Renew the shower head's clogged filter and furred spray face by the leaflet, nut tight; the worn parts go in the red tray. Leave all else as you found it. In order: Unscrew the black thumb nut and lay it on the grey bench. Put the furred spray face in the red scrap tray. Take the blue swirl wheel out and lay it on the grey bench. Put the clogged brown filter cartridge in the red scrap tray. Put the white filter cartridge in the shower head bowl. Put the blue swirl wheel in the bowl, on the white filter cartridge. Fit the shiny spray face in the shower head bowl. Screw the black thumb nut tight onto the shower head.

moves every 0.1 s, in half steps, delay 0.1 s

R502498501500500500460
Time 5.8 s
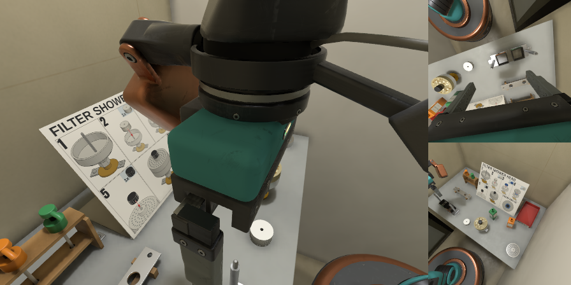C534 R508546281500600500453500412110

R509504517500504500460
R516512541500508500460
R527522573500516500460
R535532596500524500476
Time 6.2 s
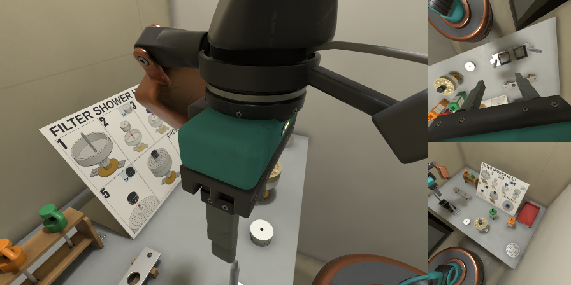C534 R509548286500600500450500414055

R540538611500532500500
R540540615502536501500
R540540615502540501500
R540542615502542501500
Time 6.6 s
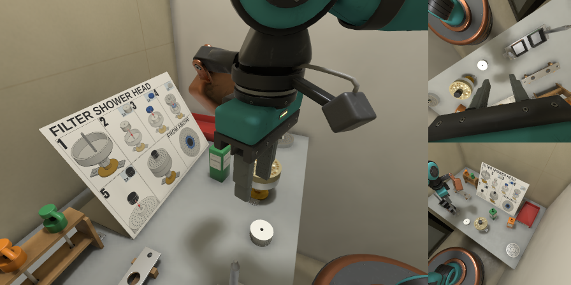C534 R516556306500600499433500426042

R540542615502544501500
R539542617503544499500
R540544615503544499500
R538546614503542499500
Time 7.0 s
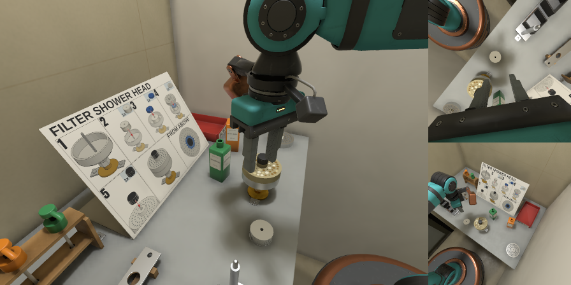C534 R523564328500600499415499448042

R538546614503538499500
R538550611501534498500
R534548598501528498500
R526544575502520501500
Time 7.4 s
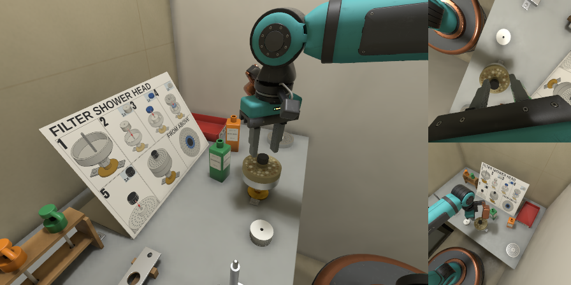C534 R530573349500600499405500470042

R517530547503512499500
R509514521
hold
R501498498502500501500
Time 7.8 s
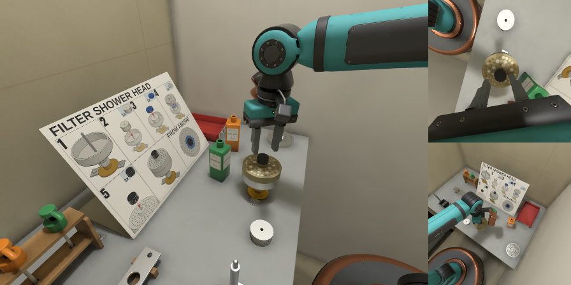C534 R532579357500600499403500477042

hold
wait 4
R503496499
hold
hold
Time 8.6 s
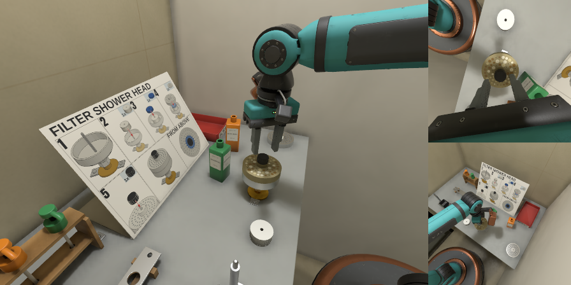C534 R532579357500600500403500477042

hold
R499512497
R500528496
R500536496
R501530498
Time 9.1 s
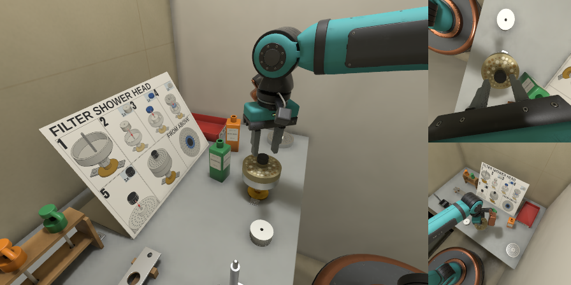C534 R532581357500600500403500477042

R501518498
hold
hold
hold
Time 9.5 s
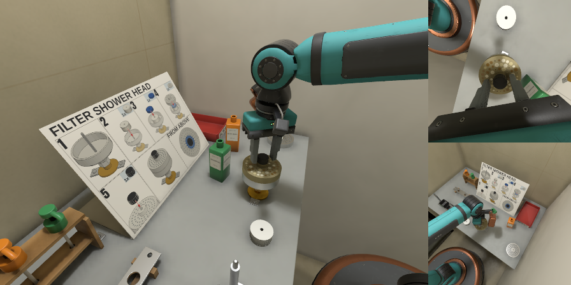C534 R532585357500600500403500477042

R501498498500500500460
R501498498500500500460
R501498498500500500468
R503498499
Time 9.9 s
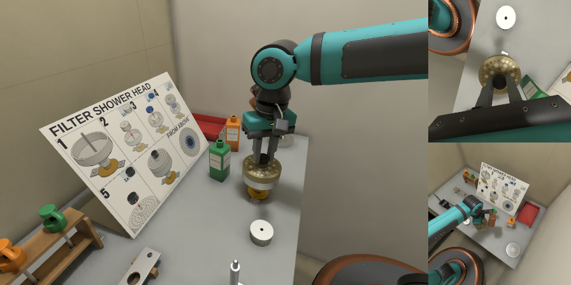C534 R532585357500600500403500477026

hold
hold
R503498499500454500500
R503496499500408500500
R503496499500376500500
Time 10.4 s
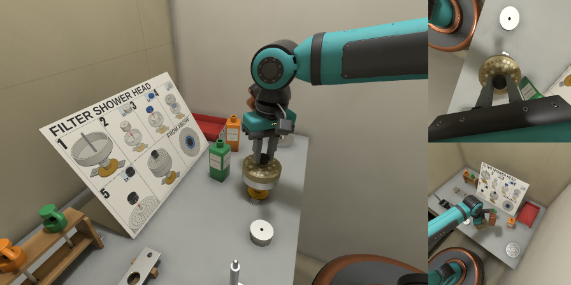C534 R532585357500600500408500462026

R503496499500372500500
R503496499500374500500
R501494498500374500500
R501494498500374500500
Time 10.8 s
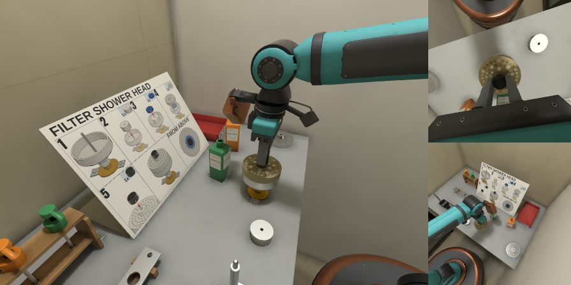C534 R532585357500600500466500406026

R501494498500374500500
R501494498500374500500
R501494498500374500500
R501492498500374500500
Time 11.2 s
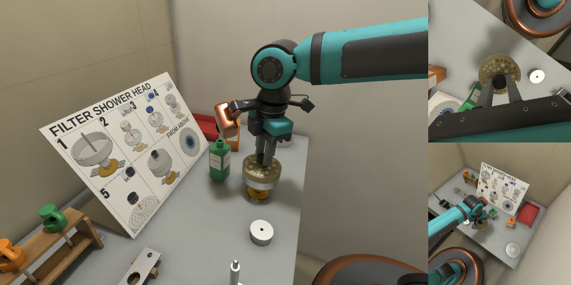C534 R532585357500600500546500411026

R501492498499374502500
R502492497499374502500
R502492497500374500500
R502492497500372500500
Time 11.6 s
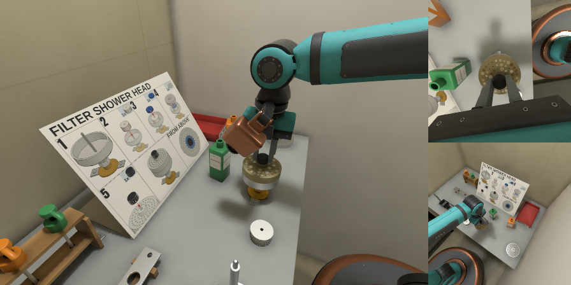C534 R532585357500600500597500474026

R502492497500372500500
R502490497500374500500
R502490497500382500500
R504490498500420500500
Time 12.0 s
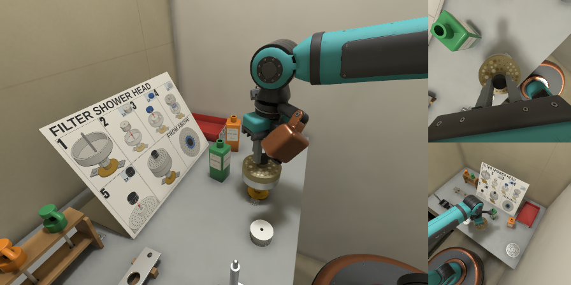C534 R532585357500600500584500554026

hold
R504490498500492500500
hold
hold
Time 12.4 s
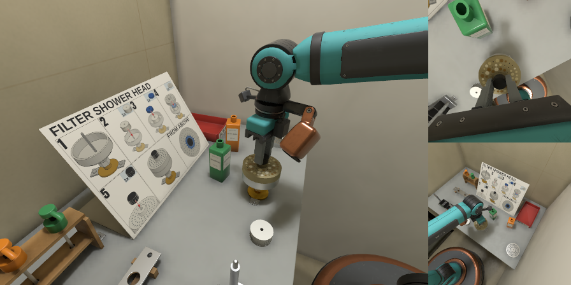C534 R532585357500600500568500574026

R504490498500500500510
R504490498500500500508
hold
hold
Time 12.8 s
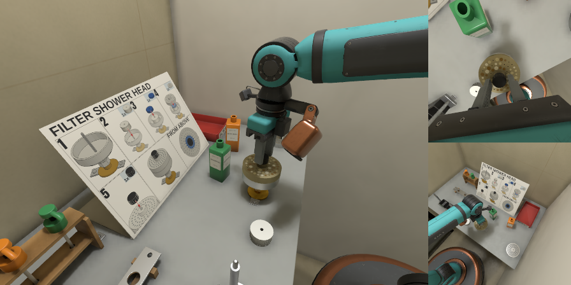C534 R532584357500600500567500574034

R500500500498510499500
R501500498500548500500
R501500498500590500500
R503500499500618500500
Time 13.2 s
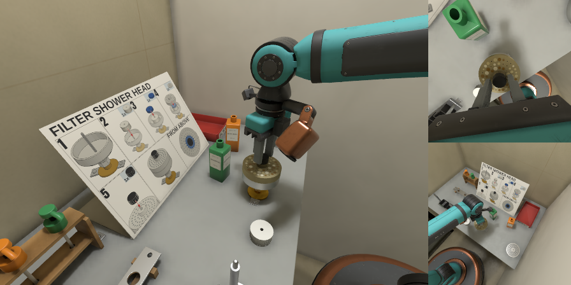C534 R532584357500600500580500560034

R503498499499626502500
R503498499499628502500
R501498498500626500500
R501498498500626500500
